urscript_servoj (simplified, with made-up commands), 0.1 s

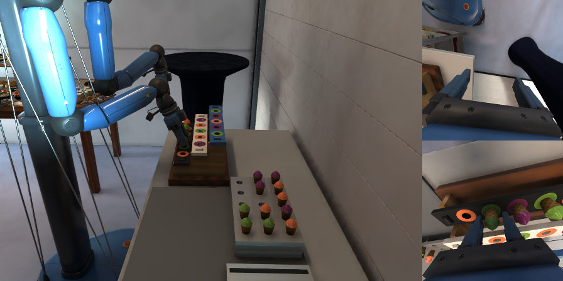R joints -37 -5 112 -13 -88 35, 423 -22 121, 39 1 -92, -1 100 0, 43. L joints 53 -9 124 7 -109 -51, 283 442 148, 15 1 -99, 0 100 1, 94. Torso joints 831. Base. Camera 540 -1088 638, -1 90 -44, 100 2 1
right: servoj([-0.6437, -0.0883, 1.9508, -0.2308, -1.5327, 0.6042])
right: rq_move(139)
left: servoj([0.9251, -0.1633, 2.1585, 0.1204, -1.9000, -0.8817])
left: rq_move(0)
set_torso([0.831])
set_base([0.000, 0.000, 0.0000])

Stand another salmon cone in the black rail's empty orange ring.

right: servoj([-0.6438, -0.0850, 1.9657, -0.2309, -1.5503, 0.6001])
set_base([0.000, 0.000, 0.0002])
